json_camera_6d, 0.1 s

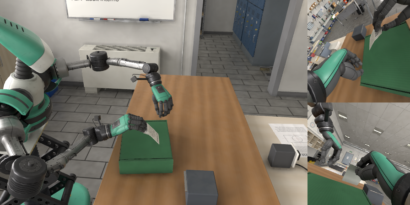R -47 99 1084, 87 25 43, 46 -74 -49, 0, tips 15 43 123, 21 54 125, 4 56 125, -12 54 121, -27 53 109. L 29 53 1210, 2 89 46, -51 -39 76, 12, tips 15 -34 124, 21 -60 125, 4 -60 126, -12 -61 121, -28 -63 109. Base. Camera 1597, 1 -87 -49
{"right": {"position": [-0.047, 0.099, 1.084], "rotation": [-0.201, -0.623, 0.756, 0.456, -0.742, -0.491], "gripper": 0.000, "thumb": [0.015, 0.043, 0.123], "index": [0.021, 0.054, 0.125], "middle": [0.004, 0.056, 0.125], "ring": [-0.012, 0.054, 0.121], "little": [-0.027, 0.053, 0.109]}, "left": {"position": [0.029, 0.053, 1.210], "rotation": [-0.857, 0.253, -0.448, -0.515, -0.389, 0.764], "gripper": 0.012, "thumb": [0.015, -0.034, 0.124], "index": [0.021, -0.060, 0.125], "middle": [0.004, -0.060, 0.126], "ring": [-0.012, -0.061, 0.121], "little": [-0.028, -0.063, 0.109]}, "base": [0.000, 0.000, 0.000]}

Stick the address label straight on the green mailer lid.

{"right": {"position": [-0.053, 0.093, 1.109], "rotation": [-0.209, -0.621, 0.756, 0.444, -0.749, -0.492], "gripper": 0.000, "thumb": [0.015, 0.048, 0.121], "index": [0.020, 0.049, 0.123], "middle": [0.004, 0.055, 0.124], "ring": [-0.012, 0.054, 0.121], "little": [-0.027, 0.053, 0.109]}, "left": {"position": [0.031, 0.058, 1.207], "rotation": [-0.862, 0.252, -0.441, -0.508, -0.409, 0.758], "gripper": 0.012, "thumb": [0.015, -0.033, 0.124], "index": [0.021, -0.061, 0.126], "middle": [0.004, -0.060, 0.126], "ring": [-0.012, -0.061, 0.121], "little": [-0.028, -0.063, 0.109]}, "base": [0.000, 0.000, 0.000]}
